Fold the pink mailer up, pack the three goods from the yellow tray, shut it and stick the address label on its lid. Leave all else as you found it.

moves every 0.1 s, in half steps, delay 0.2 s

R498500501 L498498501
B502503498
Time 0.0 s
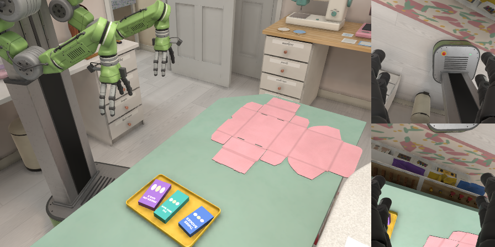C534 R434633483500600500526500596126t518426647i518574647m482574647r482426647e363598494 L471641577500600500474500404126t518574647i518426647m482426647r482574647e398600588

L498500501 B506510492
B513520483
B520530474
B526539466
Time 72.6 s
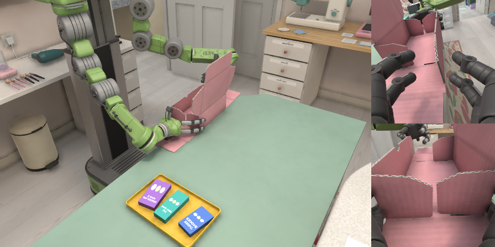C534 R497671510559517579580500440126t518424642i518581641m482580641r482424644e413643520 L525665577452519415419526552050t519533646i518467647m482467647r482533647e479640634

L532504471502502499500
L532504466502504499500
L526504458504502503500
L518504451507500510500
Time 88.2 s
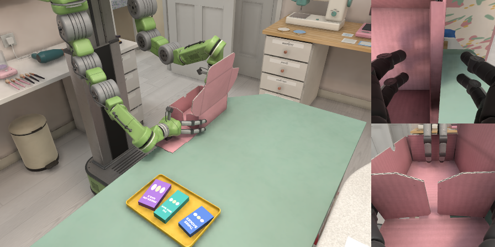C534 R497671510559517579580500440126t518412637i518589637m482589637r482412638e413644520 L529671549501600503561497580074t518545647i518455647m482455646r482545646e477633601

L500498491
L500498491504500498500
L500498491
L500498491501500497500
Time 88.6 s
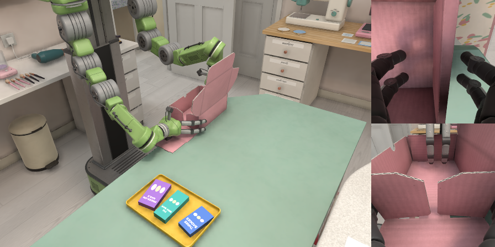C534 R497671510559517579580500440126t518412637i518589637m482589637r482412638e413644520 L529672547503600504561495579074t518545647i518455647m482455646r482545646e478633598

L497500495
L496498497
L495496498
L494498496
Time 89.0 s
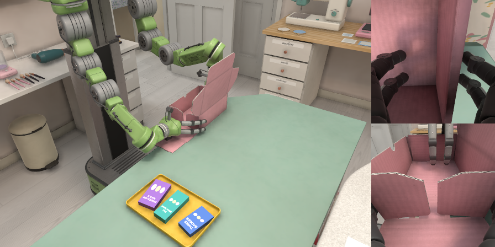C534 R497671510559517579580500440126t518412637i518589637m482589637r482412638e413644520 L529672545504600506561493579074t518545647i518455647m482455646r482545646e478633597

L494500496
L496498496
L496496496
L494500496
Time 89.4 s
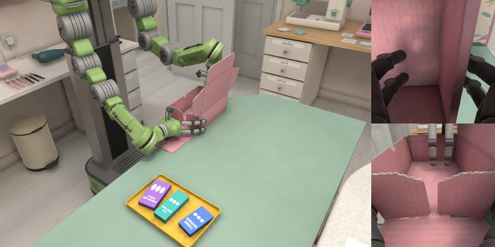C534 R497671510559517579580500440126t518412637i518589637m482589637r482412638e413644520 L528672544504600506561493579074t518545647i518455647m482455646r482545646e478633596

L495508498
L496516500
L497520499
L497518499
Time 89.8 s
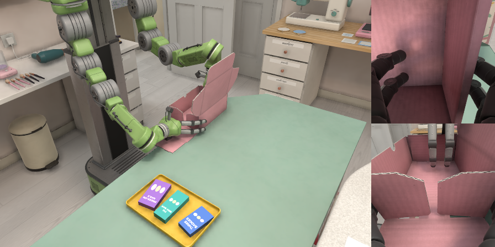C534 R497671510559517579580500440126t518412637i518589637m482589637r482412638e413644520 L527672542504600506561493579074t518545647i518455647m482455646r482545646e477633596

L498512501
Le496474502
L499510503i500498501m500498501
Li500497501
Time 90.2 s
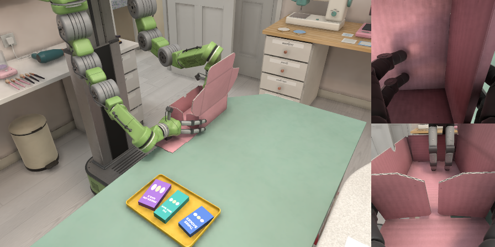C534 R497671510559517579580500440126t518412637i518589637m482589637r482412638e413643520 L527674542504600505561494579073t518545647i518456646m482456646r482545646e477634596

Rt500496497i500503497m500504497r500496496 Lm500497501
Ri500505496r500495496 L499510503504500498500
Rt500496497 Li500496501m500496501
Ri500502499m500502499
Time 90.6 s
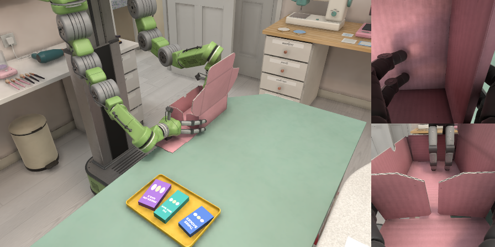C534 R497671510559517579580500440126t518410636i518590636m482590636r482410636e413643520 L527674542504600504561494579073t518545647i518456646m482456646r482545646e477634596

Li500496501
Li500495501m500496501
R498498496 Lm500495501
R487498482
R472498465
R461496452 Lm500495500
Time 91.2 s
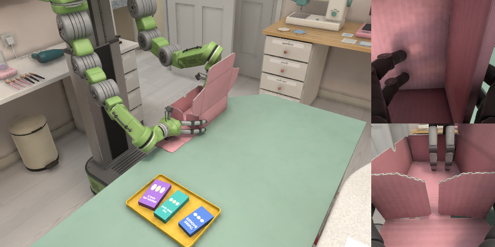C534 R497671510559517579580500440126t518407634i518593634m482593634r482407634e413643520 L527674542504600504561494579074t518545647i518456647m482456647r482545646e477634596

R458496447 Li500495500
R461496448
R465498457 Li500494500m500494500
R480498477
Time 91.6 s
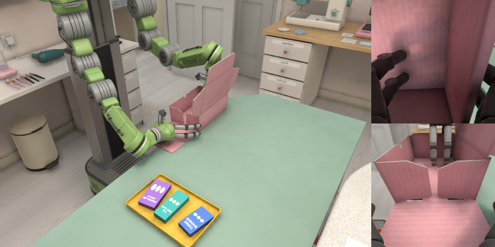C534 R490670501559517579580500440126t518407634i518593634m482593634r482407634e412641514 L527674542504600504561494579074t518545647i518455647m482456647r482545646e477634596

hold
R500498500 Li500495501
hold
hold
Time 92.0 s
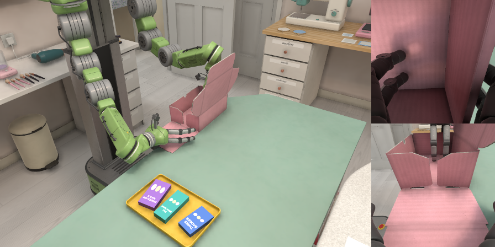C534 R485670495559517579580500440126t518407634i518593634m482593634r482407634e411638510 L527674542504600504561494579075t518545647i518455646m482455646r482545646e477634596

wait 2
Rt500501501i500499501m500499501r500501501
Rt500506505i500494505m500494505r500506505
Rt500513509i500487509m500487509r500513509
Rt500516511i500483511m500483511r500516511
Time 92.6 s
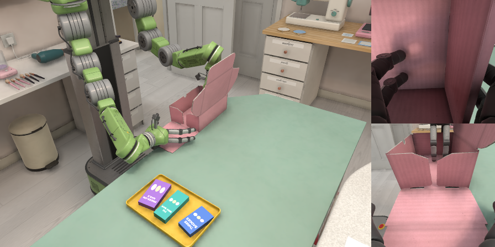C534 R485670495559517579580500440126t518408634i518593635m482593635r482407635e411638510 L527674542504600504561494579075t518545647i518454647m482454647r482545646e478634595

Rt500513508i500486508m500486508r500514508
Lm500496500
Rr500504502
hold
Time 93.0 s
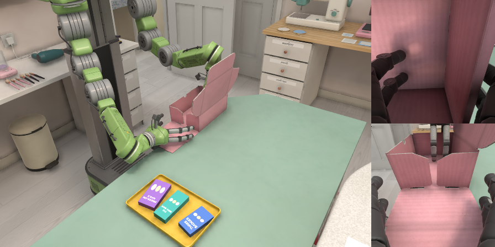C534 R485670495559517579580500440126t518425646i518576645m482576645r482424645e411638510 L527674542504600504561494579075t518545647i518454647m482454647r482545646e478634595

Ri500498501m500498501r500502501
R487490502496500491500t500506500i500493500m500493500r500507500
R470476502487502478500t500511500i500488500m500488500r500512500 Lm500498501
R452474506477504462500t500511500i500489500m500489500r500511500
R441482511471506450500t500509500i500489500m500489500r500511500
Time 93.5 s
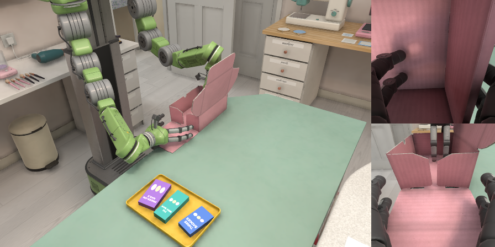C534 R485670495559517579580499440126t518427647i518574647m482574647r482427647e411638510 L527674542504600504561494579075t518545647i518455647m482453646r482545646e478634595

R436498514464506444500t500506500i500488500m500489500r500511500
R436514514458506443500t500505500i500489500m500489500r500511500 Lm500499500
R439528512456508443500t500505500i500489500m500489500r500511500
R441540511455508444500t500507500i500488500m500488500r500511500
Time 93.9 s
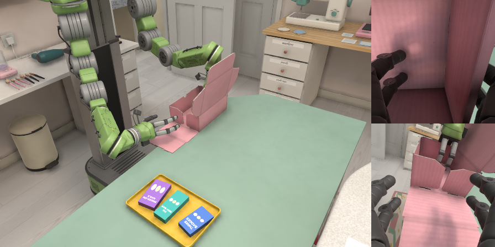C534 R474665496567512573571461441099t518441647i518556647m482557647r482444647e400645520 L527674542504600504561494579075t518545647i518455647m482453647r482545646e478634595

R444552508452508448500t500508500i500488500m500488500r500511500
R447560506451510451500t500509500i500488500m500488500r500511500 Li500494500
R452570502448510454500t500509500i500495500m500495500r500510500 Lm500499500
R456578502446512458500t500509500i500495500m500495500r500505500 Lm500501500
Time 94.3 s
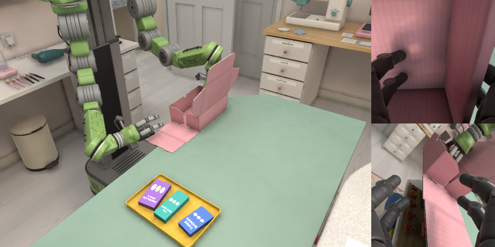C534 R463671498575507566548425454080t518448647i518544647m482544647r482455647e392653529 L527674542504600504561494579075t518545647i518455647m482453647r482545646e478634595

R471578501446510464500t500508500i500496500m500496500r500504500
R489572501452510470500t500502500i500499500m500499500
R512552492464504482500t500507499i500488498m500488498r500513498
R529528481483500493500t500503500i500499500m500498500r500501500
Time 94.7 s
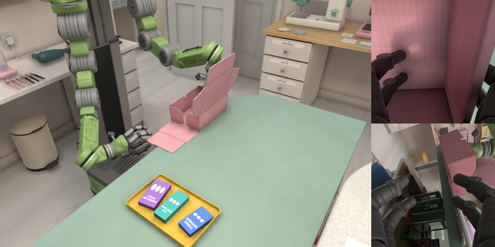C534 R453688498582505557514402488059t518461647i518535647m482535647r482465647e388659533 L527674542504600504561494579075t518545647i518455646m482453646r482545646e478634595

R540508469495496498500t500502500i500498500m500498500r500500499
R541504466500494500500t500502500i500504501m500504501r500495501
R540504464500494500500r500497500 Lm500501501
R541504466500494500500i500502500m500502500 Lm500502501
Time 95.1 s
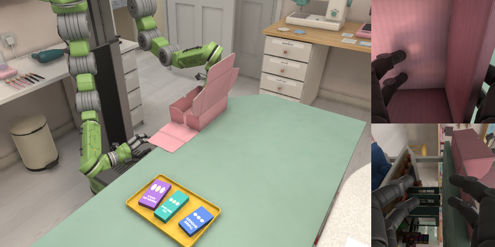C534 R458695494583506556505400503050t518465647i518531646m482530646r482470646e390659527 L527674542504600504561494579075t518545647i518455646m482453646r482545646e478634595

R532502475
R516500488 Li500493500
hold
hold
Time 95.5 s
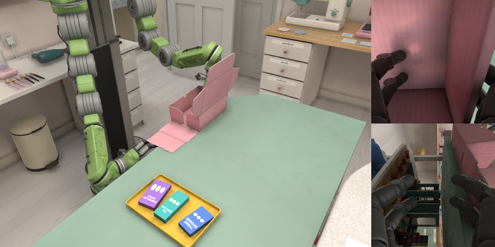C534 R466696488580504559503400503050t518467647i518533647m482533647r482467647e397654514 L527674541504600504561494579075t518545647i518455646m482454647r482545646e477634596

R501492502t500501500i500499500m500499500 Li500495501
R499470498499498503500t500506500i500494500m500494500r500506500
R496444497497496504500t500511500i500489500m500489500r500511500 Lm500502500
R496428496497494504500t500507498i500490498m500490498r500510498 Li500496501
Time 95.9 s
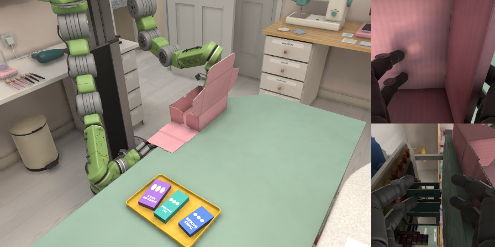C534 R466696487581505559504400503050t518467647i518533647m482533647r482467647e397654514 L527674541504600504561494579077t518545647i518453646m482454647r482545646e477634596

R498426496497494504500t500515495i500478493m500478493r500522493
R505426502496492504500t500523491i500468486m500468486r500532486 Li500497501
R513428509496492504500t500518494i500476490m500476490r500524490
R517428516496492504500t500490505i500516507m500514506r500486506
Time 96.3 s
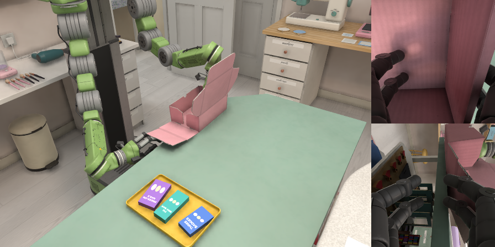C534 R465684486578509561507400505024t518479645i518518644m482519644r482481644e395653518 L527674541504600504561494579077t518545647i518453647m482455647r482545646e478634595

R520430517495492507500t500487506i500525510 Li500498500
R525440519495490507500i500527509
R532454520496488504500i500519504m500507502 Lm500500501
R537460520496486504500i500512501 Li500499501m500500501
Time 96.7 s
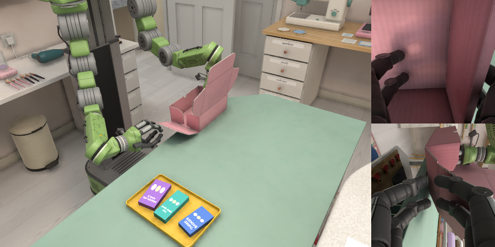C534 R468669488575515565511401510017t518482646i518515645m482515645r482484644e396651520 L527674541504600504561494579076t518545647i518453647m482455647r482545646e478634595

R542462522494486505500
R557466525491484509500i500503500
R571476530489484510500i500499500 Lm500499500
R568486533487486511500i500497500 Li500500501
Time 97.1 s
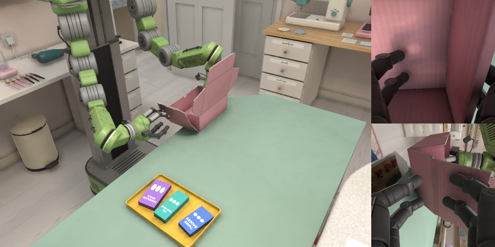C534 R475661492568520571514402515037t518478647i518531648m482522647r482478646e401647519 L527674541504600504561494579076t518545647i518453647m482455647r482545646e477634595

R551498535487490511500i500495499
R533504531492494506500i500495499
R520504523i500494499
R513502518i500495499 Li500501500
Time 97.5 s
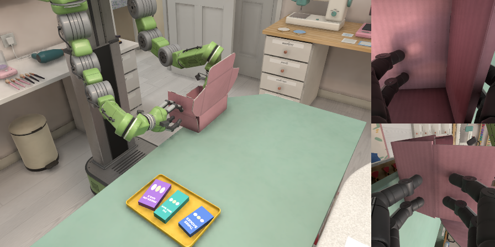C534 R487658499558531575519405524035t518478647i518529648m482522647r482478646e410643517 L527674541504600504561494579076t518545647i518453647m482455647r482545646e477634595

R511498517i500496499 Lm500498500
R512502519i500497500
R513506518498500501500i500498500 Li500501501
R511510517490500507500
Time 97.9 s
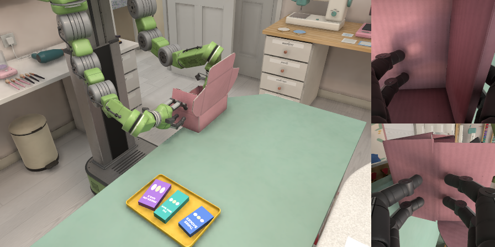C534 R491658502557532575519405525029t518478647i518523646m482522647r482478646e411644518 L527674541504600504561494579076t518545647i518453646m482456647r482545646e478634595

R508510512482502513500i500498501 Li500501501m500497500
R507512510483502515500
R504516509486500512500 Lm500497500
R504518507490500507500 Li500502501m500497500
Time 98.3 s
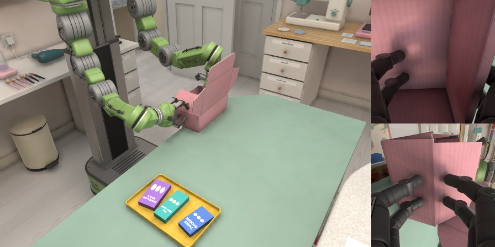C534 R492660504556538573523408531029t518478647i518523646m482522646r482478646e412644520 L527674541504600504561494579076t518545647i518454646m482456646r482545646e477634595

R503518505494500505500
R503516505t500499500i500495499r500499501
R501512506496500504500m500497500
R502504508487500511500i500493498
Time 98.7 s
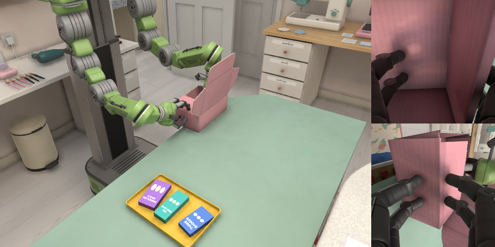C534 R493662505554546570528411537031t518478647i518525648m482525647r482478646e412644521 L527674541504600504561494579075t518545647i518454646m482454646r482545646e478634595

R504498509478500520500m500495499
R505496511471500523500i500493498m500495499
R506498513468500525500i500494499 Li500502501
R506500513468500525500m500496500r500501500 Lm500499501
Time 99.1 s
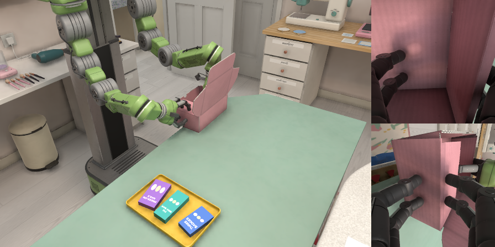C534 R493662505551555566533416544030t518478647i518523647m482524647r482477647e413643522 L527674541504600504561494579075t518545647i518454646m482454646r482545646e478634595

R508504512470500526500
R507506510470500526500t500501500m500498500
R505510511468500525500
R504514509468500525500i500498501m500499501 Lm500500501
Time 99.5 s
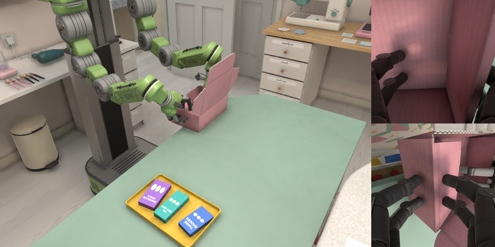C534 R494661506541575552545434559027t518477647i518520646m482520646r482478647e417639525 L527674541504600504561494579075t518545647i518454647m482454647r482545646e478634595

R504516509470500526500i500499501m500500501 Lm500500501
R504520509470500526500 Li500503501m500501500
R504522509469500524500i500499501
R504524509469500524500i500499500
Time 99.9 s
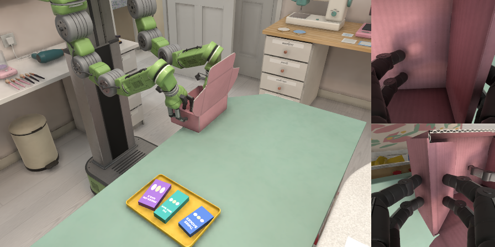C534 R495662507529588537553453570026t518478647i518520646m482521647r482478647e422636529 L527674541504600504561494579076t518545647i518454647m482454647r482545646e477634595

R502524508471500523500t500501499m500499499
R500516504481500516500r500500499
R499508503
Ri500499500 Li500503500
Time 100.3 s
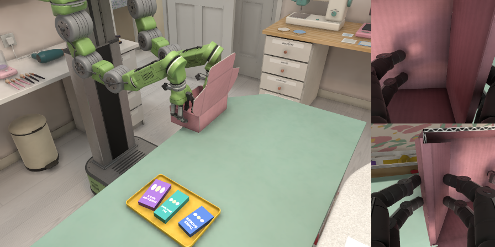C534 R495666508514597518559477577028t518477647i518521647m482522647r482478647e426635534 L527674541504600504561495579075t518545647i518454647m482454647r482545646e478634595

R498504501498500501500t500502500i500500499r500501500
Ri500501500 Lm500501500
hold
Rt501500500m500501500r500502500 Lm500501500
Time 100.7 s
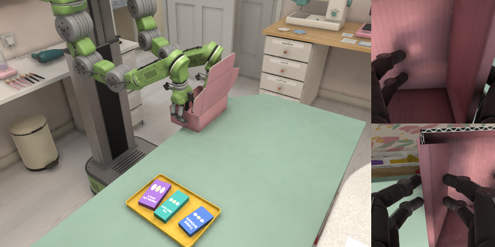C534 R495667508509599512560485578028t518477646i518521647m482522646r482477646e427635535 L527674541504600504561495579075t518545647i518454647m482454647r482545646e478634595

R500510500492500506500t500499500r500505500
R502518499486500512500t500501500i500498500m500499500r500501500
R499518498486500512500t500511497i500485495m500484495r500513496 Li500503501
R496514496490500507500t500520493i500472488m500472489r500526489
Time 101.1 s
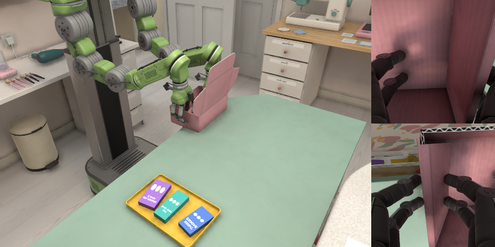C534 R495668508508599510560487579029t519477647i518522647m482523646r482479647e428635535 L527674541504600504561494579075t518545647i518454646m482454646r482545646e477634595

R493510495494500505500t500524489i500467483m500467484r500533483
R493508495i500471485m500471485 Lm500502500
R495508494t500519491i500474487m500474487r500528485
R496504496t500513493i500482491m500482491r500523488
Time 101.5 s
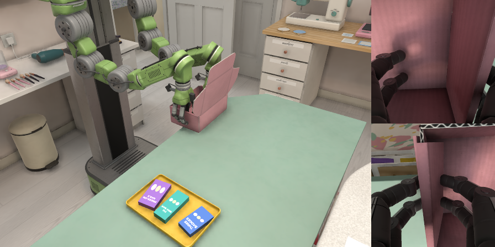C534 R495670507502600503561496579017t519483645i518516644m482516645r482484645e429636536 L527674541504600504561495579075t518545647i518454646m482454646r482545646e477634595

hold
R497504499r500522488
Lm500501501
hold
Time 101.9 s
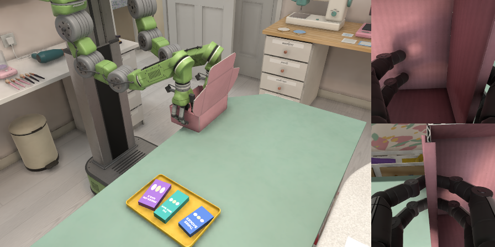C534 R494671506501600502561498580004t519489643i518508642m482509642r482490643e429636536 L527674541504600504561495579075t518545647i518455646m482455646r482545646e478634595

Lm500500501
Li500502501
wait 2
Rt500507497i500491496m500490496r500512495 Lm500499500
Rt500499500i500499500m500499500r500501500
Ri500501500m500501500r500499500
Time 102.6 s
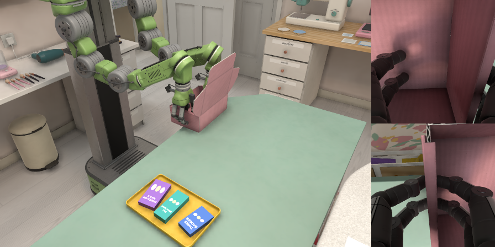C534 R494671507501600502561498579004t519489643i518508642m482509642r482490643e429636536 L527674541504600504561494579075t518545647i518455647m482455647r482545646e477634595

Rt500499500i500501500m500501500r500499500
Rt500498500i500501500m500501500r500498500
Rt500497500i500502500m500502500r500498500
Rt500489502i500513502m500512502r500488502 Lm500498500
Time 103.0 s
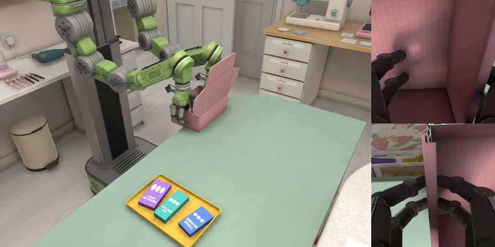C534 R494671506501600502561498579007t519487643i518510642m482511643r482488643e429636536 L527674541504600504561494579075t518545647i518455647m482455647r482545646e478634595

Rt500482503i500524503m500523503r500481503
Rt500478503i500527503m500526503r500477503
Rt500479502i500523502m500523502r500478502 Li500501501
Rr500485501
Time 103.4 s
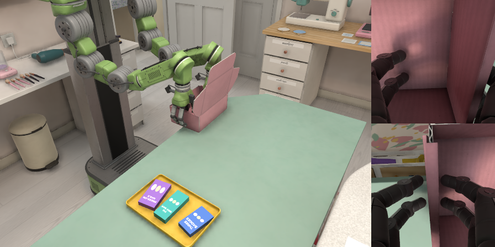C534 R494671506501600502561498579030t519476645i518522644m482522645r482478645e429636536 L527674541504600504561495579075t518545647i518455647m482455647r482545646e478634595

Rr500491500
Lm500497500
hold
R499498498498500501500t500499500
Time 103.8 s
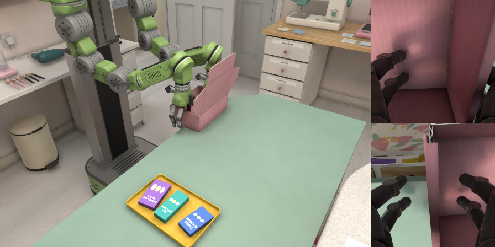C534 R494671506501600502561498579072t519456647i518544646m482544647r482457647e429636536 L527674541504600504561494579075t518545647i518455647m482455647r482545646e478634595

R500498496
R502500495496500502500
R504500494
R507500496496500502500 Li500501500
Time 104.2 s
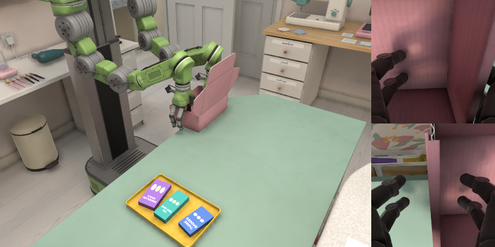C534 R494671506501600501561499580074t519455647i518545646m482545647r482455647e429636536 L527674541504600504561494579075t518545647i518455647m482454647r482545646e478634595

R508500498
R507500501497500504500
R508498503
R511498504496498502500 Li500501501
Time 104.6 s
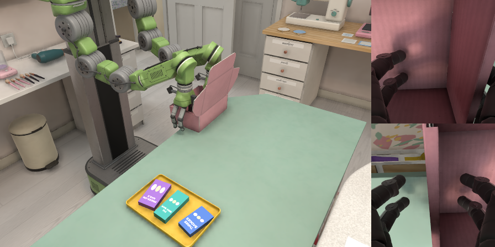C534 R496671505499600499561501579074t519455647i518545646m482545647r482455647e431636536 L527674541504600504561494579075t518545647i518455646m482454646r482545646e478634595

R511500504496498502500
R510500502496500502500 Lm500499501
R508500503
R508500503496500502500
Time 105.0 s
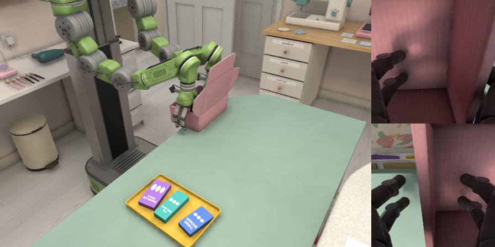C534 R498671505497600497560504580074t519455647i518545646m482545647r482455647e433635536 L527674541504600504561494579075t518545647i518455646m482454646r482545646e477634595

R510498502
R508498503
R505500506498500501500
R504500507 Lm500499500
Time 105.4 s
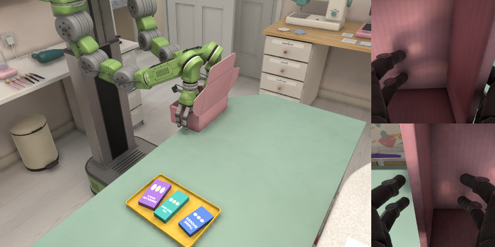C534 R500671505496600495560506580074t519455647i518545646m482545647r482455647e435635536 L527674541504600504561494579075t518545647i518455647m482454647r482545646e477634595

R503498505 Lm500500501
R503498505 Lm500500501
R503498505 Lm500500501
R504500507 Li500500501m500501500
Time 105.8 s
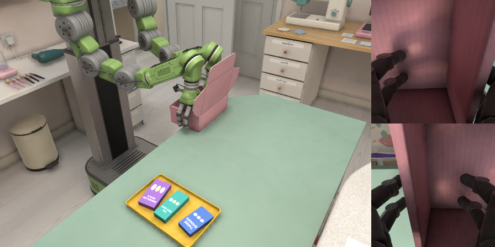C534 R501671506496600494560507580074t519455647i518545646m482545647r482455647e436635537 L527674541504600504561494579075t518545647i518455647m482454647r482545646e477634595

R504498507 Lm500500499
R503504505 Lm500500499
R503512505 Lm500501500
R503520505 Lm500500501
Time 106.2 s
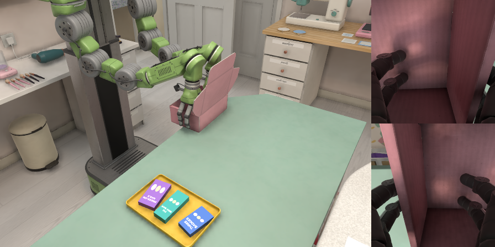C534 R502671508496600494560507580074t519455647i518545646m482545647r482455647e436634538 L527674541504600504561495579075t518545647i518455647m482454646r482545646e477634595

R503520505
R501516502
hold
Ri500502501
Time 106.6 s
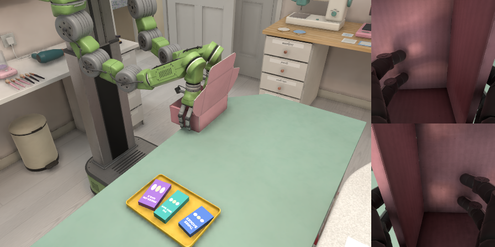C534 R502674508496600494560507580074t519455647i518544646m482544646r482455647e437636538 L527674541504600504561494579075t518545647i518455647m482454647r482545646e478634595

Rm500502501
Rm500503501
Ri500503501 L498494510501500502500t500495500i500505500m500504500r500496500
L502464521493500508500
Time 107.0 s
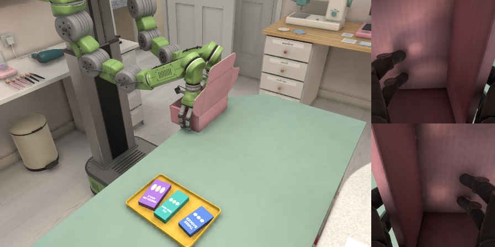C534 R502674508497600495560506580074t519455647i518544646m482544646r482455647e437637538 L527674541504600504561494579075t518545647i518455647m482454647r482545646e478634595

Rm500504501 L505432529486500512500m500504500r500496500
Ri500503501 L504418531484500512500t500495499i500507499m500507499r500492499
L504416531483500515500t500499500i500501500m500502500r500499500
L505418529483500515500t500501500
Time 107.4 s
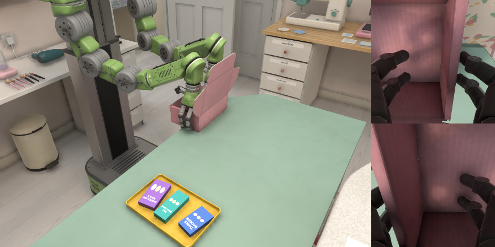C534 R503674508497600495560505580074t519455647i518545646m482544647r482455647e436636538 L527666545498600497561503579065t518541647i518459647m482458647r482541646e478630599

R497510504i500504501m500504500 L513430531481494503500
L522452536480484481500m500499500
L532466542473472464500i500499500
Ri500504500m500505500 L541470547468466458500
